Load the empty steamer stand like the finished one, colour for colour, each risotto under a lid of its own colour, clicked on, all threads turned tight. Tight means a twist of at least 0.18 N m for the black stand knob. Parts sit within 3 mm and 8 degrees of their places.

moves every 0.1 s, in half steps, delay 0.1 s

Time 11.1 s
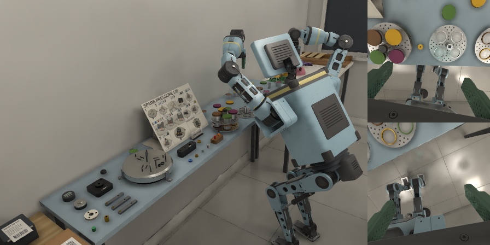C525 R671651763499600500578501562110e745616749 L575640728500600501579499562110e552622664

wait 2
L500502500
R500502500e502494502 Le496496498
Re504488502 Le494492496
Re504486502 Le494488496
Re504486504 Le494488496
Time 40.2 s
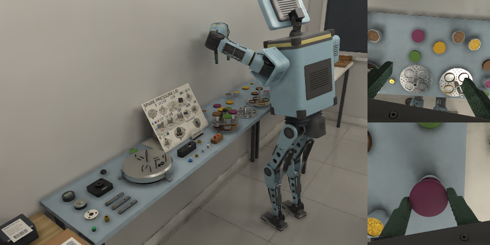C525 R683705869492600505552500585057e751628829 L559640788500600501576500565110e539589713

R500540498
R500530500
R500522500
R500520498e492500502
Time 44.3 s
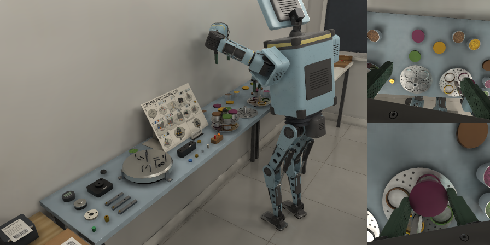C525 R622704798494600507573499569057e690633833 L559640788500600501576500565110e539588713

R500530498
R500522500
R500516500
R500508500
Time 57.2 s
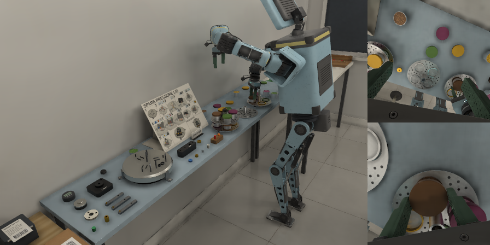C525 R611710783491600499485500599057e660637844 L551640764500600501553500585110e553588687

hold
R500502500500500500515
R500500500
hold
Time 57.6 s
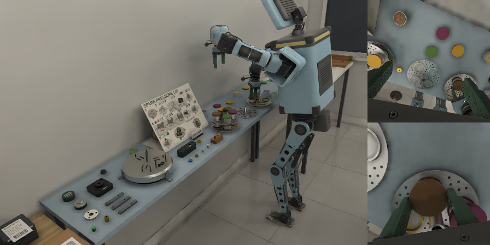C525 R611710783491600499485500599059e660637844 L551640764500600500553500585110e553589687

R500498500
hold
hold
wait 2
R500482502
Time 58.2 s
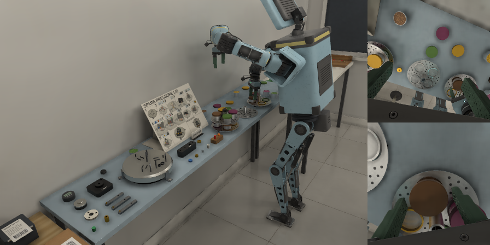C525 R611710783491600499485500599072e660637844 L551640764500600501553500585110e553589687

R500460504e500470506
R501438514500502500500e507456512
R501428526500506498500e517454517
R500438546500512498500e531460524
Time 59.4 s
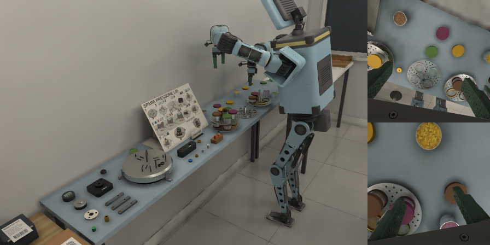C525 R612696822491600501517501598076e684627857 L551640764500600501553500585110e553588687

R504524616502528500500e532506508
R506526614500528500500e526510505
R504526612500526500500e518512503
R503530598502524500500e508514502
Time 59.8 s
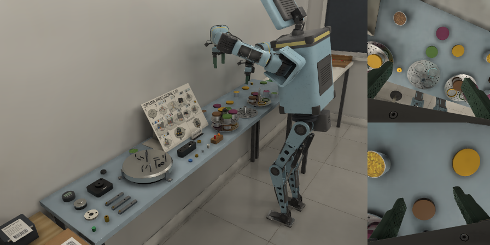C525 R613701847492600503538500593076e691629859 L551640764500600501553500585110e553588687

R504534580502520500500e502516500
R501530554502514500500
R502528532
R501520512500502500500
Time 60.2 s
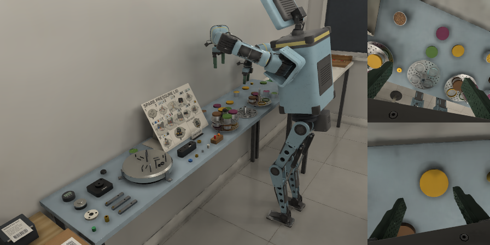C525 R614707865493600504551500586076e692632859 L551640765500600501553500585110e553588687

hold
hold
R500500500
R500504500
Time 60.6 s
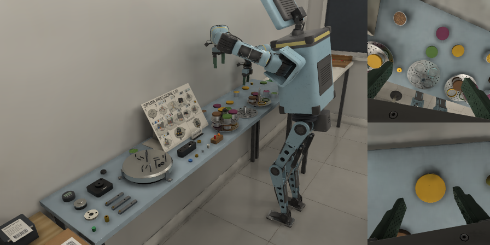C525 R614710866493600504552500585076e692633859 L551640764500600501553500585110e553588687

R500518502
R500534504
R500544504
R500542502
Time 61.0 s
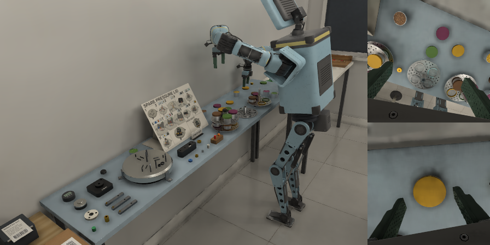C525 R614715867493600504552500585076e691635859 L551640764500600501553500585110e553588687

R500530500
R500516500
R500506500
hold
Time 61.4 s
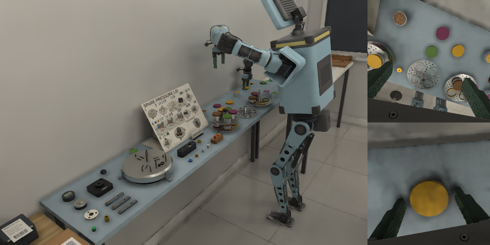C525 R614720867493600504552500585076e690639858 L551640764500600501553500585110e553588687

R500500500500500500471
hold
hold
hold
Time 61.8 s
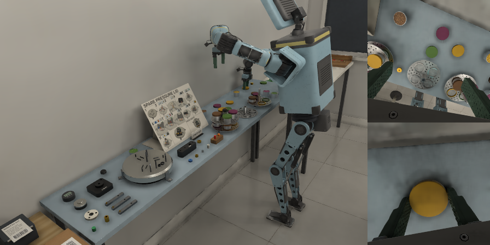C525 R614721867493600504552500585057e690639858 L551640764500600501553500585110e553588687

hold
hold
R500482500
R498460498
R494436494e506464506
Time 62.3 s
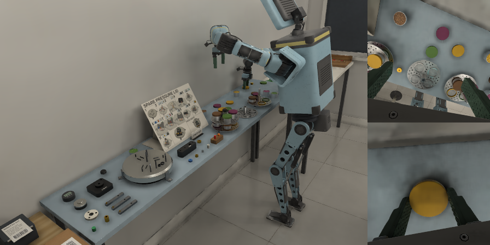C525 R614718867493600505552500585057e690638858 L551640765500600500553500585110e553589687

R489424485e502458506
R478422469e492462502
R470434451e480472497
R457448434e462478492
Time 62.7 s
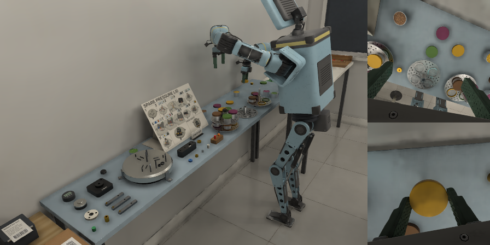C525 R611702862493600504552500585057e690631859 L551640764500600500553500585110e553589687

R446466417e447486485
R439486405500500500500e433496477
R435492405e428498472
R443500411e432502469
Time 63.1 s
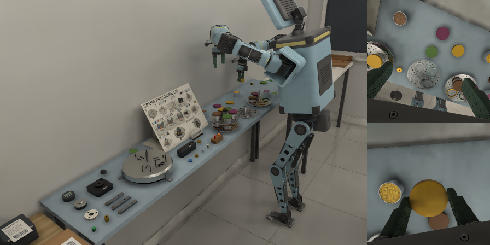C525 R597696841493600504552500585057e675627854 L551640764500600500553500585110e553588687

R452500424
R463500444
R476502463
R489500483
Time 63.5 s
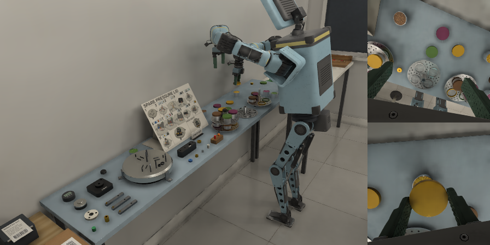C525 R590696829493600504552500585057e667628849 L551640764500600501553500585110e553588687

hold
R500500500
hold
R500502500
R500518498
R500536498
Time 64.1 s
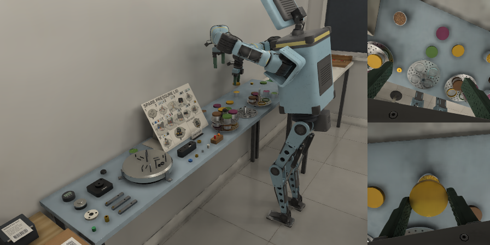C525 R589696828493600504552500585057e665628848 L551640764500600501553500585110e553588687

R500552498
R502558498
R502554498e496522492
R500542500
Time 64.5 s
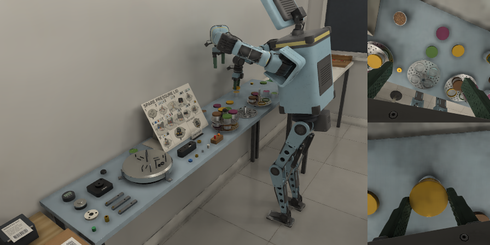C525 R589706827493600504552500585057e664634847 L551640764500600500553500585110e553589687

R498528500
R500524500
R500516500
R502518500
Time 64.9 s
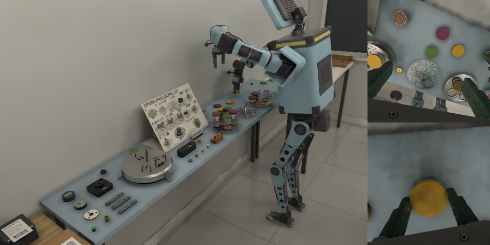C525 R589713827493600504552500585057e663637846 L551640764500600501553500585110e553588687

R502522500
R502526500
hold
hold
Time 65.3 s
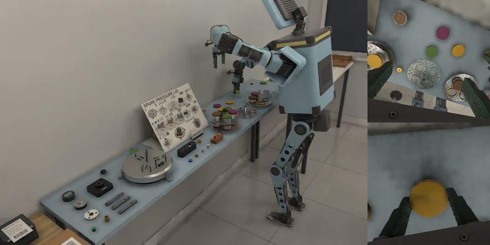C525 R589713827492600505552500585057e663637846 L551640764500600501553500585110e553588687

hold
hold
R502506500
R502484500
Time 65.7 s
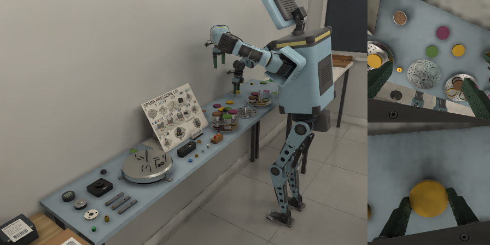C525 R589713827492600505552500585057e663637846 L551641764500600500553500585110e553589687

R506448496
R507412488e509448514
R521402471502502500500e511442513
R532406454e513448511
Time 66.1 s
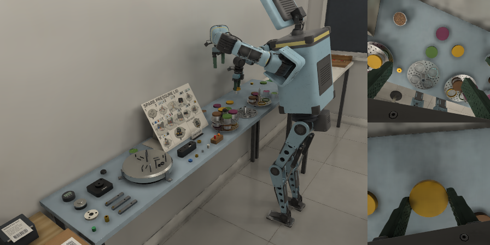C525 R589704826492600504552500585057e665632848 L551640765500600501553500585110e553588687

R543420436500504500500e514456509
R554436419e510464505
R563452407498504500500e502472502
R565462401498506500500e494476496
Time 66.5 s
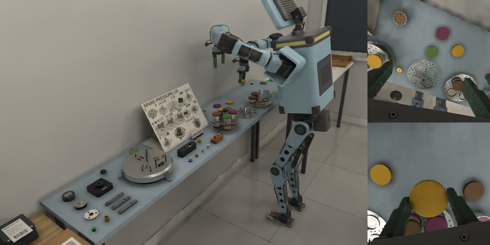C525 R600685810492600505554500584057e668621850 L551640765500600501553500585110e553588687

R567468399500506498500
R565468401
R565482405500504500500
R560496413498504500500
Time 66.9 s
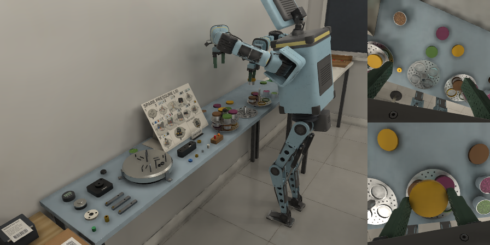C525 R613678791493600506557500582057e664617848 L551640764500600501553500585110e553588687

R548518427e465506474
R537540444498502498500
R524562463
R517572477500502500500
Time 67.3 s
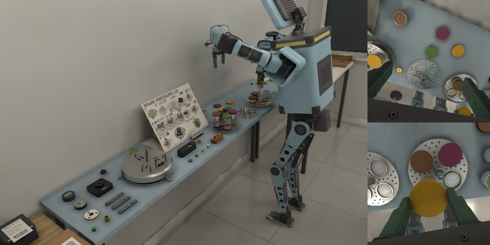C525 R624684774493600505559500581057e656621842 L551640764500600501553500585110e553588687

R509562488
R504544494
R500524500
hold
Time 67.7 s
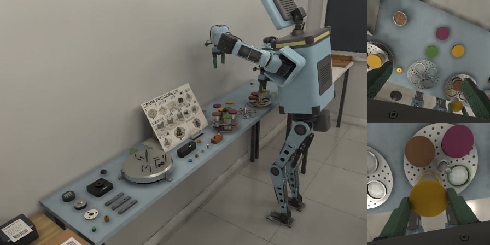C525 R626695772493600506559500580057e655628841 L551640765500600501553500585110e553588687

hold
hold
R500518498
R500536498
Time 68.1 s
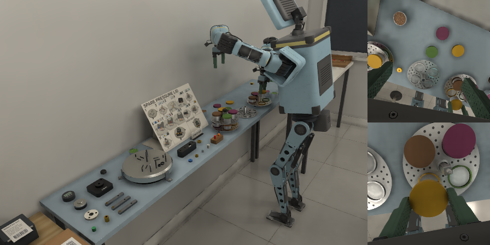C525 R626696772493600505559500580057e655628841 L551640764500600501553500585110e553588687

R502546498e498524496
R502548500e500524496
R500540500e500522496
R500530498
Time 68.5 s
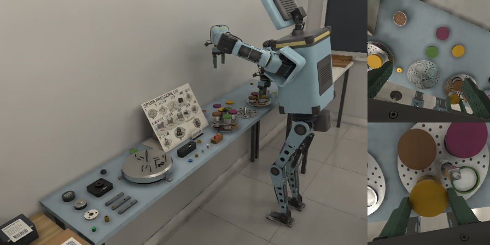C525 R626706772493600506560500580057e654633840 L551640764500600501553500585110e553588687

R500522500
R500516500
hold
hold
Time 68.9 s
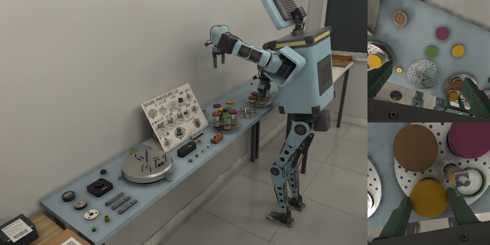C525 R626710772493600506559500580057e654637839 L551640764500600501553500585110e553588687

hold
hold
R500502500500500500515
R500500500
hold
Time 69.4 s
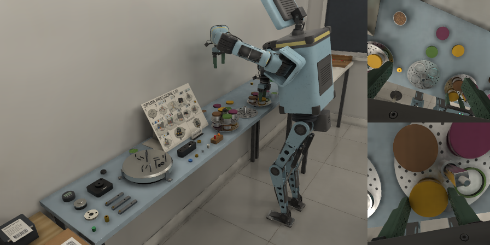C525 R626710772493600506559500580067e654637839 L551640764500600500553500585110e553589687

hold
hold
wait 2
R500480500
R502456502
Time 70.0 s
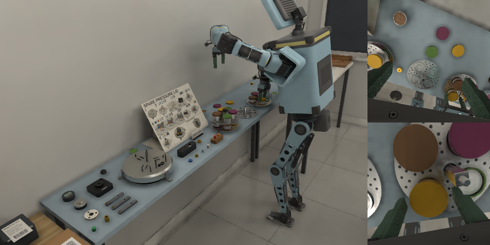C525 R626710772493600506559500580072e654637839 L551640764500600501553500585110e553588687

R502434510500498500500
R505422520
R510424540500496498500e536440532
R515438559500492498500
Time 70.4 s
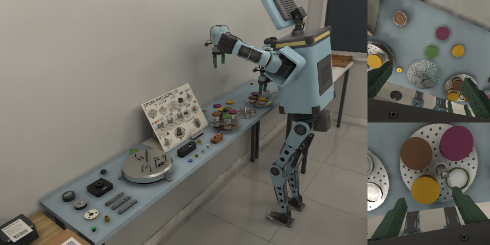C525 R627695775493600505558500581072e656629842 L551640764500600501553500585110e553588687

R522460581500490500500
R527482599500488500500
R532500611500486498500
R532510619500486498504
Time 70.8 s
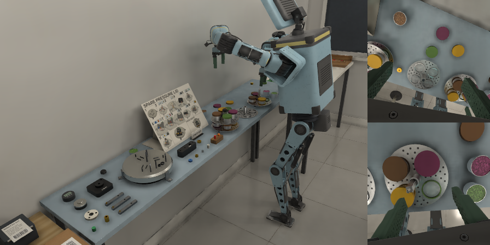C525 R632688797492600504550500586072e681621856 L551640765500600501553500585110e553588687

R532512619500484500500
R532514619500484500500e621498522
R532514621500486500500e611498509
R532514621500486498500e602502503
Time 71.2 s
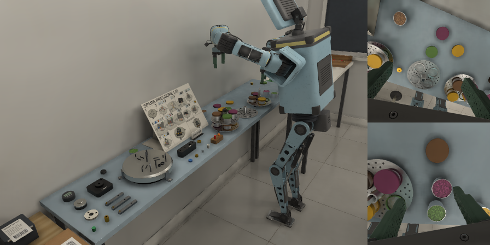C525 R638691820492600503542501591076e702621861 L551640765500600501553500585110e553588687

R532514621502484498500e588506496
R532518619502484500500e576506492
R532514621500484500500
R532514621500484500500
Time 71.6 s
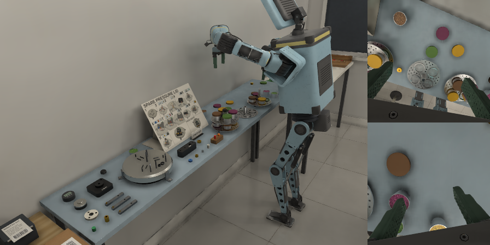C525 R645694846492600502531500595076e722622861 L551640764500600501553500585110e553588687

R532514621502484500500
R532514619502484500500
R530520617500484500500
R530528613500486500500e494504502
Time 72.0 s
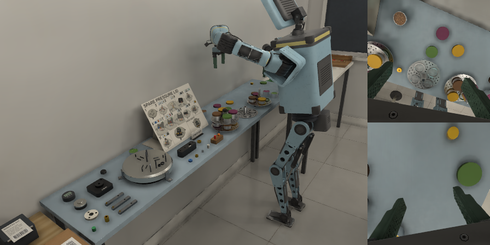C525 R653697872491600501520500598076e731623859 L551640764500600501553500585110e553588687

R525540593502488500500
R517548569502490500500
R510548540
R503540518
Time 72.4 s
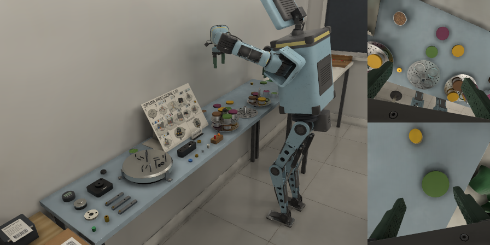C525 R658706891491600501512500599076e729625859 L551640765500600501553500585110e553589687

R500524506
hold
R500500498500498500500
hold
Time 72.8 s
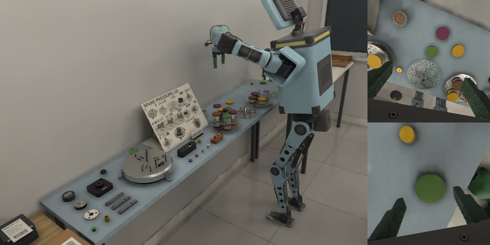C525 R658710892491600501512500599076e727628860 L551640764500600501553500585110e553589687

R500500500
R500502500
R498518502
R498534504
R498542504
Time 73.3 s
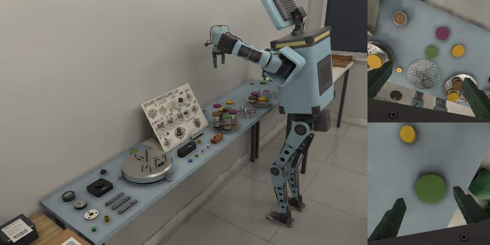C525 R658712892491600501511500599076e725629860 L551640764500600501553500585110e553589687

R498540504
R500530502
R500516500
R500506500
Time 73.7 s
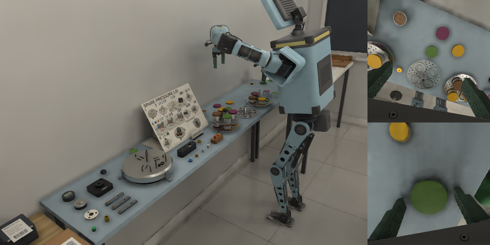C525 R657720893492600501511500599076e723631860 L551640765500600500553500585110e553589687

hold
hold
R500500500500500500471
hold
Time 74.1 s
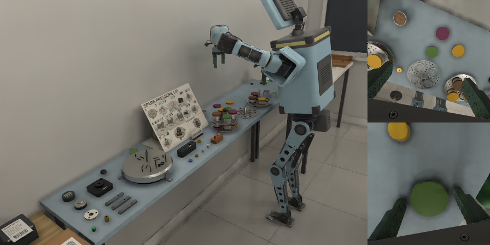C525 R657720893491600501511500599076e723632860 L551640764500600501553500585110e553589687

hold
hold
hold
hold
R502480500
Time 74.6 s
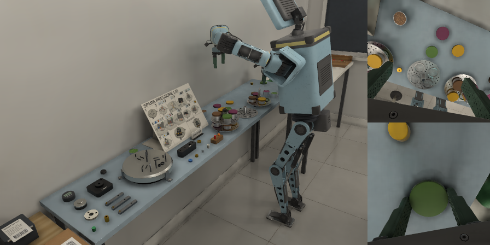C525 R657720893491600501511500599057e723632860 L551640764500600501553500585110e553589687

R504456498
R510432496500496500500e530468497
R521420489500492500500
R537422480500488500500
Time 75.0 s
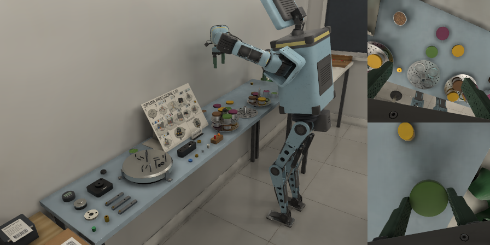C525 R660707892491600501508500600057e730626859 L551640764500600500553500585110e553589687

R547436474500484500500
R543454476498484498500
R531470482498488498500
R516486491
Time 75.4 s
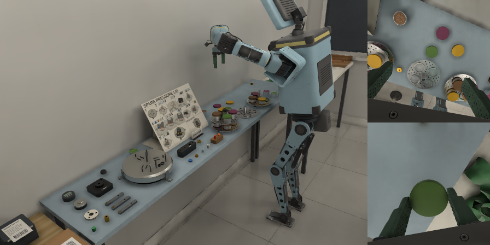C525 R669696887491600500498500600057e741624856 L551640764500600501553500585110e553589687

hold
R500500500
hold
hold
B500502499
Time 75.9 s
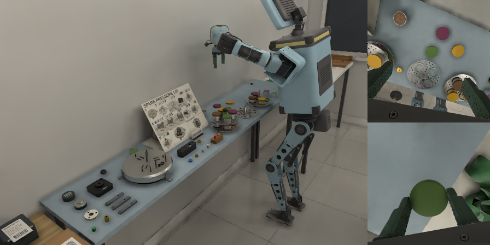C525 R669696887492600500497500600057e742624855 L551640764500600501553500585110e553589687

B499505498
B499508496
B498512494
B498516493
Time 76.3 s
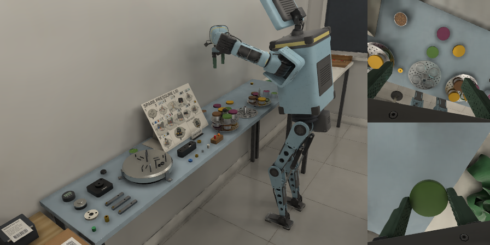C525 R669696884492600500498500600057e742624852 L550640763500600500554500584110e551589685

B497519491
B497521490
B497524489
B497527487
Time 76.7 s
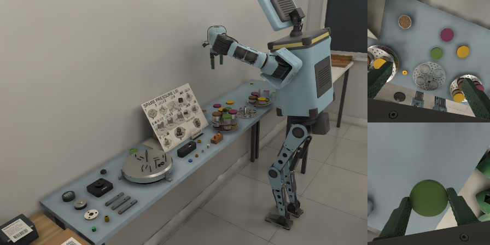C525 R669696877492600500501500600057e741624845 L547640760500600500556500583110e547589683

B496529486
B496532485
B496534484
B495535483
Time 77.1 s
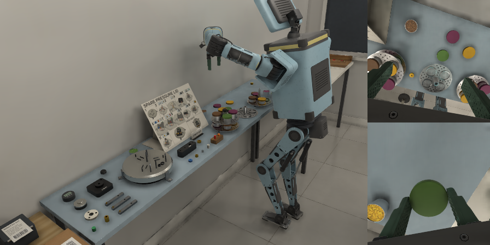C525 R668696865491600501506500600057e738624827 L540640753500600500560500580110e535589676

B495536483
B495538483
B495539482
B495539482
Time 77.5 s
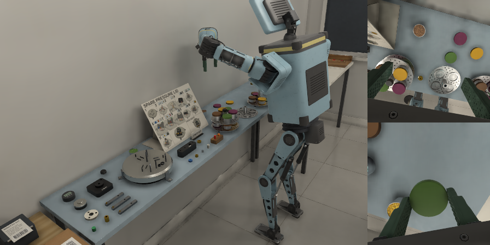C525 R667696853492600501510500599057e735624814 L534640747500600500563500577110e527589671

B495539481
B495539481
B495539482
B495538483
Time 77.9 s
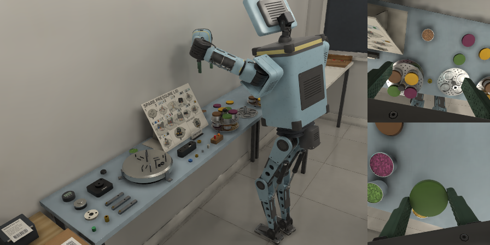C525 R664696837492600501517500599057e729624792 L525640740500600500568500573110e512589663

B495537483
B496536483
B496534484
B496531485
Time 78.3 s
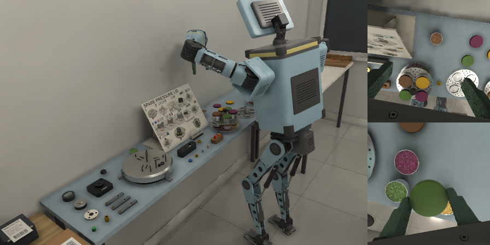C525 R661696825492600502521500598057e725624779 L518640735500600501571500570110e503589659

B496529486
B496527487
B497525488
B497522490
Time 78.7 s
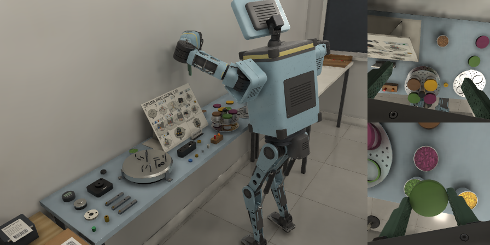C525 R659696815492600502525500597057e721624766 L511640730500600501574500567110e493589656

B497519492
B498515493
B499512494
B499509496
